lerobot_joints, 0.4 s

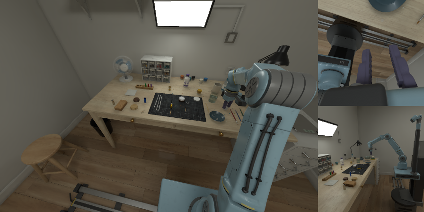R joints 10 31 -1 85 -26 81 -66, 583 -116 178, -8 -5 -100, 54 -84 0, 28. Torso joints 394. Base. Camera 22 200 628, 73 14 -67, 19 -98 0
{"j1.pos": 10.2, "j2.pos": 30.6, "j3.pos": -1.5, "j4.pos": 85.1, "j5.pos": -26.3, "j6.pos": 80.8, "j7.pos": -65.6, "grip.pos": 38, "t1.pos": 394.0, "forward.pos": 0.0, "left.pos": 0.0, "turn_left.pos": 0.0}

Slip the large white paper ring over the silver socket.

{"j1.pos": 9.4, "j2.pos": 43.6, "j3.pos": 0.7, "j4.pos": 72.6, "j5.pos": -29.8, "j6.pos": 80.9, "j7.pos": -73.7, "grip.pos": 38, "t1.pos": 394.1, "forward.pos": 0.0, "left.pos": 0.0, "turn_left.pos": 0.0}
